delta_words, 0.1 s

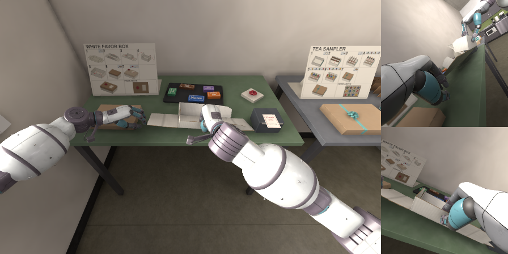R 53 477 463, -16 88 44, 7 -44 90, 0, tips 21 50 152, 28 65 154, 6 67 154. L -246 554 542, 51 81 29, -71 59 -39, 11, tips 22 -42 153, 30 -73 155, 6 -73 155. Base. Head 0 47. Camera 1384, 0 73 68, 100 0 0

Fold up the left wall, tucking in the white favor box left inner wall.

R up 2t505531486i501479490m500490496 L right 0t500500499i500501499m500500500 B500500500
